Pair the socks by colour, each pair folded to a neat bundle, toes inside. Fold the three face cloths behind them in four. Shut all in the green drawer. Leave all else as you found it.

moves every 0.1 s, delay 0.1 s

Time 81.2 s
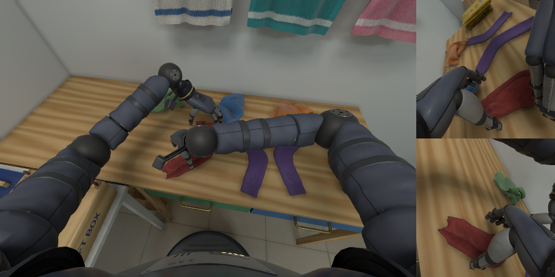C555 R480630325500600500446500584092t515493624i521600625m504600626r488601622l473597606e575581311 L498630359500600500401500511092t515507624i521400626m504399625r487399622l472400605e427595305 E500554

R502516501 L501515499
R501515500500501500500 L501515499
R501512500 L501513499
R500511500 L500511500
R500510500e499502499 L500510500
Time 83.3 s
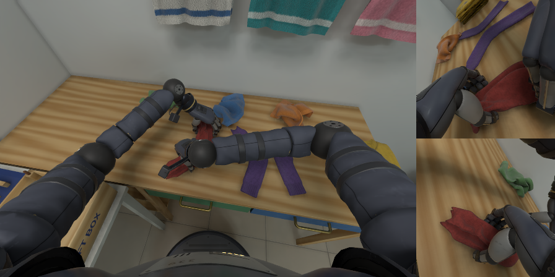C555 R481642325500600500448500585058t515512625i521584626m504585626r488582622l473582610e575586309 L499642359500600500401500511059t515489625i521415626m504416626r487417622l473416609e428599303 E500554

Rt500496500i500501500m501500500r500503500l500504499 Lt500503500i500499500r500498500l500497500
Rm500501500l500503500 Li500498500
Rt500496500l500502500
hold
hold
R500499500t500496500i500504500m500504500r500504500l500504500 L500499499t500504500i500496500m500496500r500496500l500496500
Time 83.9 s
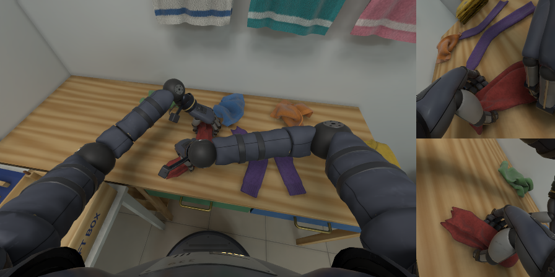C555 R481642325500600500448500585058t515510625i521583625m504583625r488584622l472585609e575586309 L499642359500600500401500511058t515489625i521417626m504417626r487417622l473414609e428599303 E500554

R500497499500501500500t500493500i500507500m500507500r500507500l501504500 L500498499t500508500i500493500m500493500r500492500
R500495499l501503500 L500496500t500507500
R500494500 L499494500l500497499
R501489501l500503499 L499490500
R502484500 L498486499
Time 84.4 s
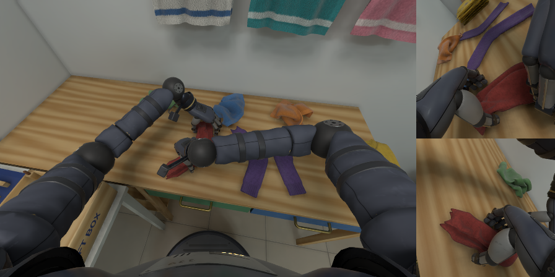C555 R481639325500600500448500586071t515504625i521590625m504590625r488591622l473591609e575585310 L499639359500600500401500511072t515497625i521410626m504410626r487409622l473408608e427598303 E500554

R503478500 L497482499500499500500
R504475500e504485505 L496481499500498500500e491493503
R504479500 L497483499500498500500
R503485500 L498488499
R502492500 L499494499500499500500
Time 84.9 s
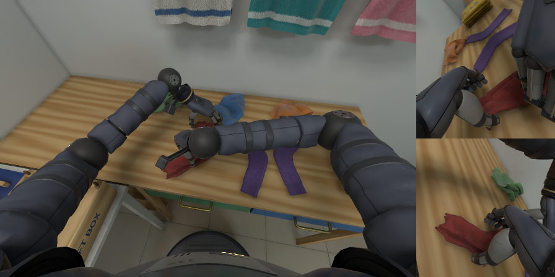C555 R483628325500600500448500586071t515503625i521590625m504590625r488591622l473593608e577579312 L497631359500600500400500509072t515497625i521410626m504410626r487409622l473407608e424595304 E500554

L500498500
R500500500
hold
R500499500 Lt500497500i500504500m500504500r500503500l500503501
R505497500 L497498499500499500500t500489500i500511500m500512500r500511500l500511501
R511494500500501500500 L493496498t500489500i500511500m500512500r500511500l500513501
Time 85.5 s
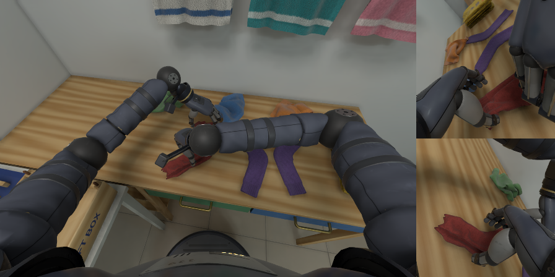C555 R484627325500600500448500586071t515503625i521590625m504590625r488591622l473593608e578579311 L497630358500600500400500508063t515493625i521415626m504415626r487413622l473413609e424595304 E500554

R519490499 L488494497500497500500t500490500i500510500m500507500r500511500l500510500
R527486499500502500500 L484493496500496500500t500497500i500505500m500505500r500505500
R536482499500503500500e534486492 L480491495500495500500t500498500i500503500r500503500
R541480499500503500500e540483488 L477489494499494500500t500501500m500501500
R545478499500503500500e543482483 L476488492499494500500t500496499i500503499m500501499
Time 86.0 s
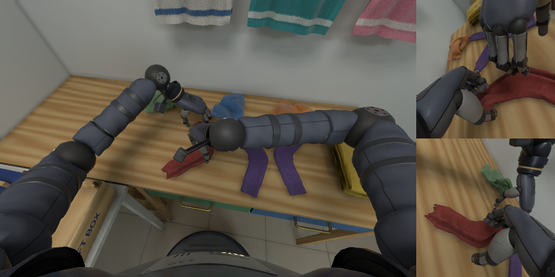C555 R499619324500600500452500588071t515503625i521590625m504590625r488591622l473593608e593573307 L487626356500600500400500500045t515484625i521424626m504424626r487423622l473422609e415595301 E500554

R547478498500503500500e545482478 L476489491500493500500t500497500i500501500
R548480498499503500500e544481474 L477490490500493500500t500496500i500502500m500502500
R547482498499503500500 L479491489500493500500t499500500i500499500m500500501
R544485498500503499500 L483493488500493500500
R542488498500503499500 L487496487500493500500t500501500m500499500
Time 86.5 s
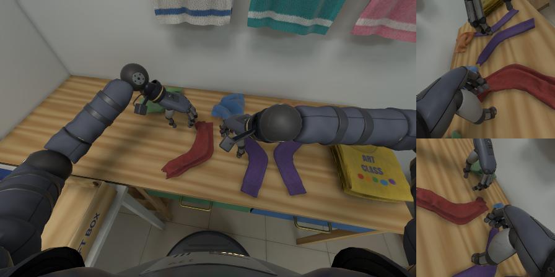C555 R524609323500600500457500590071t515503625i521590625m504590625r488591622l473593608e616564293 L476620351500600501401500487041t515482624i521426625m504425626r487424622l473422609e403595294 E500554

R539492498500503500500 L491499485499494500500
R538494498500504500500 L493502482499494500500
R539496497499504500500 L494504480500493500500
R541496496499504500500 L494505478500492500500
R542496495500503500500 L493506475500492500500
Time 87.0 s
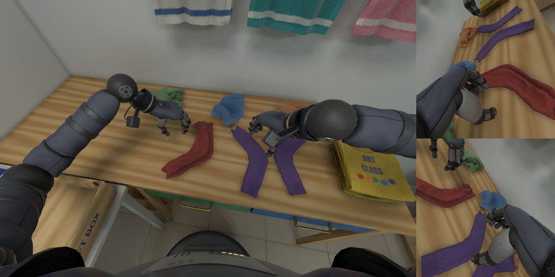C555 R545606322499600500463500593071t515503625i521590625m504590625r488591622l473593608e631559271 L472621341500600500403500475042t515482624i521425625m504425625r487424622l473422609e394597285 E500554

R542495496500504499500 L493508474500491500500
R542496497500504499500 L493510474499491500500
R541497497500504500500 L493510474499492500500
R540497496500504500500 L493509475500492500500
R538497496500504500500 L493509476500492500500
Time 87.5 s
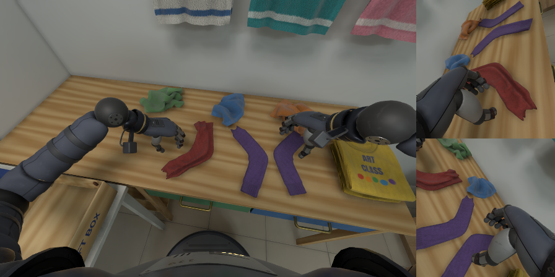C555 R567604320500600500470500595071t515503625i521590625m504590625r488591622l473593608e639553246 L468626328501600500409501459042t515482624i521425625m504425625r487424622l473422609e385598272 E500554

R534497496500503500500 L494509477500493500500
R531498497500503500500 L495509479499494500500
R526498498 L496508483499495500500
R521499498500502499500 L496507486500496501500
R515499499 L497505490500497501500
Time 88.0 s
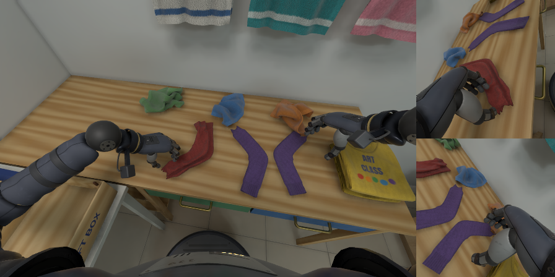C555 R583603318500600500474499597071t515503625i521590625m504590625r488591622l473593608e639549231 L465630317500600500413500450042t515482624i521425625m504425625r487424622l473422609e380597262 E500554

R509500499499501500500 L498503493500498500500
R504500500
hold
hold
hold
L501503500
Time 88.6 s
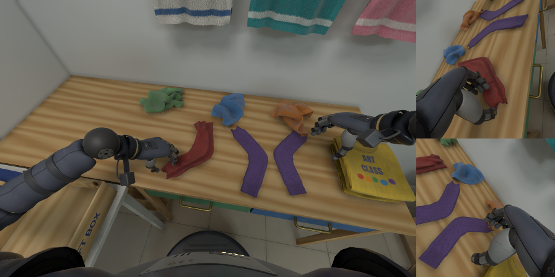C555 R585602318500600500475500597071t515503625i521590625m504590625r488591622l473593608e639549230 L465631316500600500414500448042t515482624i521425625m504425625r487424622l473422609e379597260 E500554

L501507500500500499500
L502512500501500498500
L502514500502500498500
L502514499501500498500
L502512499501500498500
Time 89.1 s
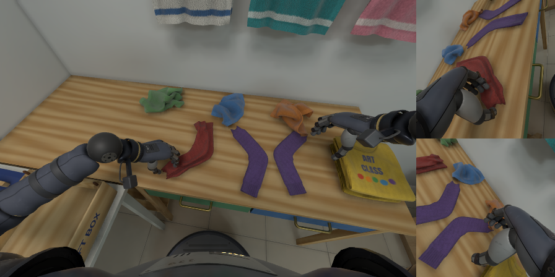C555 R585602318500600500475500597071t515503625i521590625m504590625r488591622l473593608e639549230 L466636316503600501414503448042t515482624i521425625m504425625r487424622l473422609e379598257 E500554

L502510499
L502507500501500499500
L501504500
hold
hold
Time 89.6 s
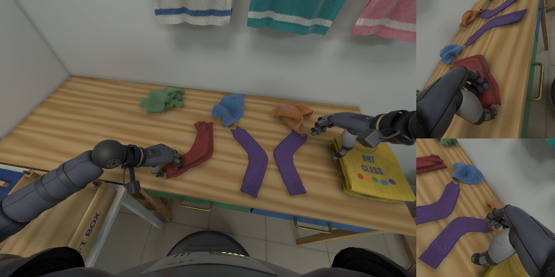C555 R585602318500600500475500597071t515503625i521590625m504590625r488591622l473593608e639549230 L467640316505600503414505448042t515482624i521425625m504425625r487424622l473422609e380599256 E500554

hold
L500500500
L500501500
L500502500
hold
L500501500
L500501500
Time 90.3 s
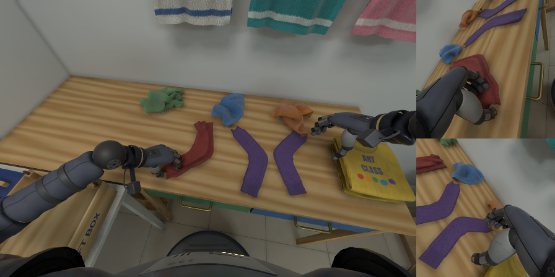C555 R585602318500600500475500597071t515503625i521590625m504590625r488591622l473593608e639549230 L467641316505600503415505448042t515482624i521425625m504425625r487424622l473422609e380600256 E500554

L500502500
hold
L500501500
L500502500
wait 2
Lt500496500i500503500m500504500r500505500l500503500
L501502500t500495500i500504500m500505500r500506500l500504500
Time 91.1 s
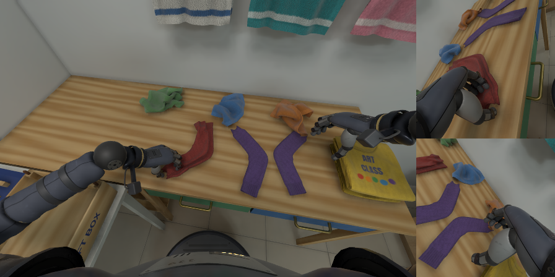C555 R585602318500600500475500597071t515503625i521590625m504590625r488591622l473593608e639549230 L467642316505600503414505448042t515482624i521425625m504425625r487424622l473422609e380600256 E500554

L502502501t500495500i500504500m500505500r500506500l500504500
L502502502t500495500i500504500m500505500r500506500l500504500
L502502502t500495500i500504500m500505500r500506500l500504500
L502502502t500495500i500504500m500505500r500506500l500504500
L503502501t500495500i500504500m500505500r500506500l499505500
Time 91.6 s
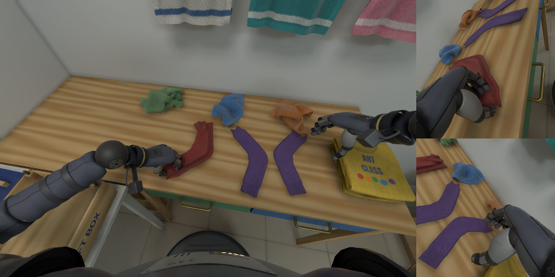C555 R585602318500600500475500597071t515503625i521590625m504590625r488591622l473593608e639549230 L468642316505600503414505449028t515476625i521432625m504433625r487434622l473429609e381601257 E500554

L503502501t500495499i500504500m500504500r500506499l499505500
L502503502t500495499i500503500m500504500r500506499l500505500
L502503502t500495500i500503501m500504501r500506500l500506500
L502502501i500503501m500504501l500506500
L502503501t500497500i500503500m500504500r500505500l500506500
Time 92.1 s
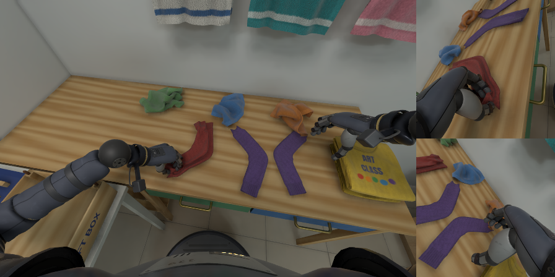C555 R585602318500600500475500597071t515503625i521590625m504590625r488591622l473593608e639549230 L469642317505600503415506448014t515469624i521439625m504440625r487443622l472438609e382602258 E500554

L502504501t500495500i500505500m500505500r500506500l500506500
L502503501t500495500m500505500r500506500l500506500
R500500500 L502503501t500495500i500503501r500506500l500506500
Lt500494499i500504500m500504500l500506500
L500504500t500493499i500504500m500504500l500505500
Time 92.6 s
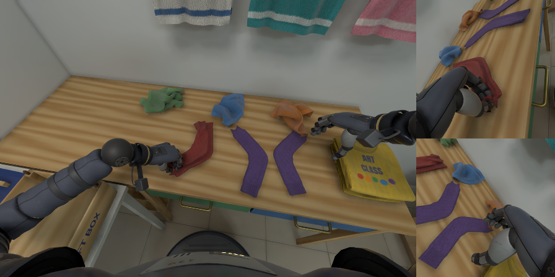C555 R585602318500600500475500597071t515503625i521590625m504590625r488591622l473593608e639549230 L471641318505600503415506448003t514465625i521446625m504447625r487452622l472447610e384603259 E500554

Li500505500m500504501
Lt501498499i500505499m500504500
Lt501495499i500502500m500501500
L498505499t502483495i500507497m500503498
Lt504472490i499513495m500505497
Lt505465484i498517492m500508496
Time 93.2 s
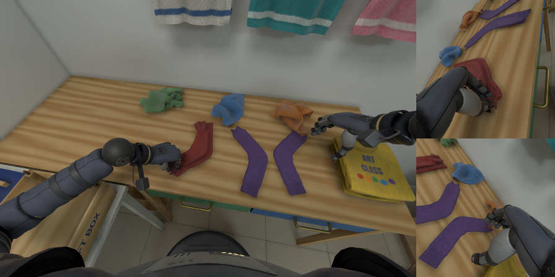C555 R585602318500600500475500597071t515503625i521590625m504590625r488591622l473593608e639549230 L471641318505600503415506448000t514464625i521449626m504450625r487453622l472451610e384603259 E500554

hold
Lm501508496
hold
hold
L500500500499500501500
L500499500498500502500
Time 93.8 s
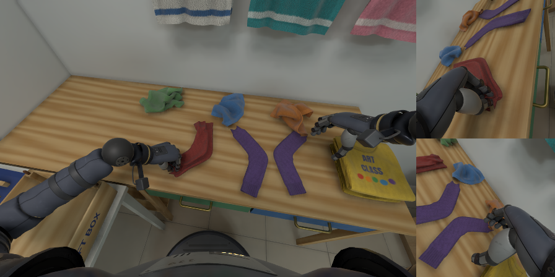C555 R585602318500600500475500597071t515503625i521590625m504590625r488591622l473593608e639549230 L471641319505600503415505448000t515462625i523448626m503451625r487453622l472451610e384603259 E500554

L502496500498500503500
L503492501498500504500
L504489502497500505500
L504489503496500505500
L505490504495499507500
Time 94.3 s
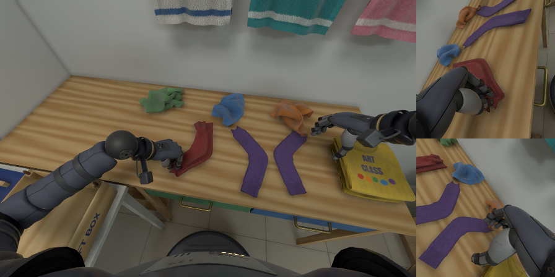C555 R585602318500600500475500597071t515503625i521590625m504590625r488591622l473593608e639549230 L472637319497600498415496448000t515461625i523449626m503451625r487453622l472451610e387604266 E500554

L507491505495499509500
L509491506493499511500
L510492507492498512500
L510493508492498513500
L509494508492498512500
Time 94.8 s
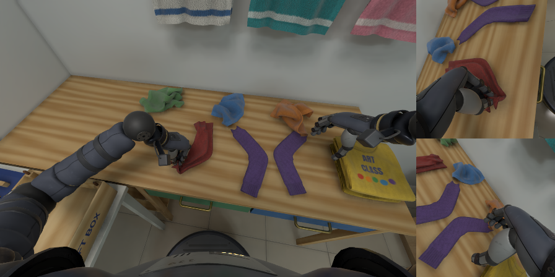C555 R585602318500600500475500597071t515503625i521590625m504590625r488591622l473593608e639549230 L476633322478596485419473447000t515461625i523449626m503451625r487453622l472451610e400605282 E500554

L507495505494498509500
L505496503496499507500
hold
hold
hold
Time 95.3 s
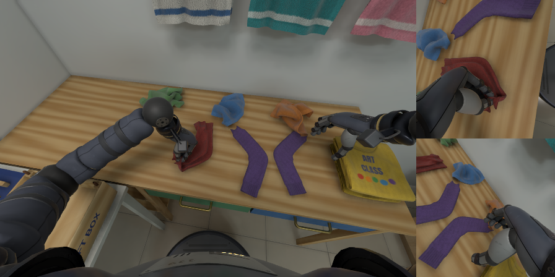C555 R585602318500600500475500597071t515503625i521590625m504590625r488591622l473593608e639549230 L478631323468592478424461448000t515461625i523449626m503451625r487453622l472451610e407603290 E500554

hold
L502500502499499502500
L504500504497498504500
L507500506495498507500e515492517
L509501507493497509500e517484524
L510501509492496511500e521481527
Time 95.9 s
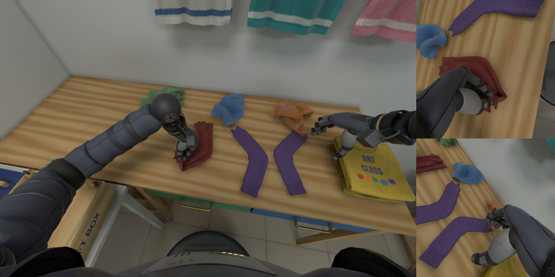C555 R585602318500600500475500597071t515503625i521590625m504590625r488591622l473593608e639549230 L480631325461587471430451449000t515461625i523449626m503451625r487453622l472451610e412600296 E500554

L511502510492496512500e524480526
L511501509492497511500e523480523
L509501508493498509500e521481520
L507502507494498508500e518485515
L507503507494498507500e518488512
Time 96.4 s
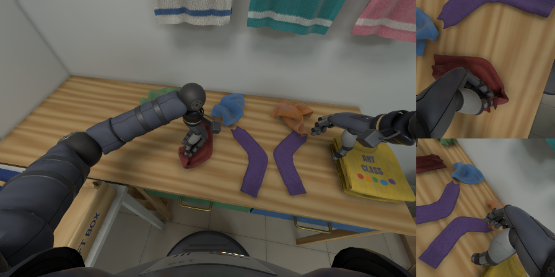C555 R585602318500600500475500597071t515503625i521590625m504590625r488591622l473593608e639549230 L485632329447573457444432453000t515461625i523449626m503451625r487453622l472451610e424590307 E500554

L507505506495498506500e518490510
L507507506495499506500e518492508
L506508506495499506500e518492507
L506508506496499505500e517493506
L505508505497499504500e515494505
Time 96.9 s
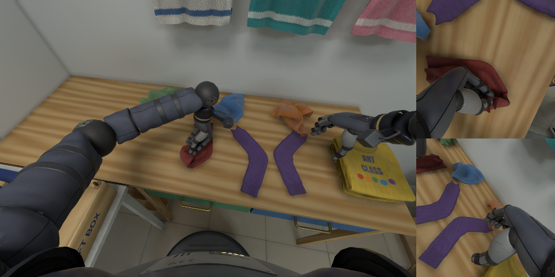C555 R585603318500600500475500597071t515503625i521590625m504590625r488591622l473593608e639549230 L488635332441562449453422459000t515461625i523449626m503451625r487453622l472451610e434586312 E500554

L504507504497499504500e513493505
L503506503e510495504
L502504502499500501500e506495503
L501502501
hold
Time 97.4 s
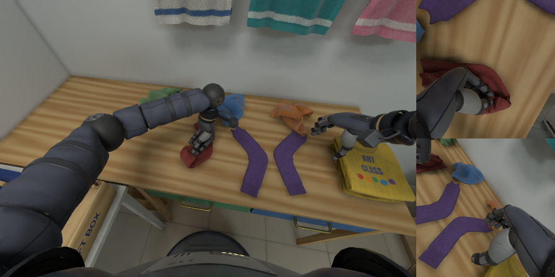C555 R585603318500600500475500597071t515503625i521590625m504590625r488591622l473593608e639549230 L489637333439558446457418462000t515461625i523449626m503451625r487453622l472451610e438583313 E500554

L500500500500500500500
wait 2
L501500501
L503500503500499500500e504494503
L504500505e507491505
L504500505499499500500e507492504
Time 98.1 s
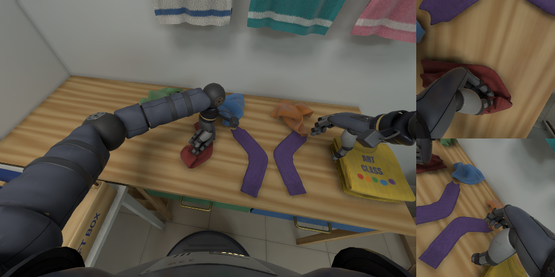C555 R585603318500600500475500597071t515503625i521590625m504590625r488591622l473593608e639549230 L490637334439558446457418461000t515461625i523449626m503451625r487453622l472451610e440581314 E500554

L503500502
hold
hold
hold
Lt504472487i496514494m501505497r500498500l500499500
L500499501t502486494i497504498m501497499r500493500l499494500
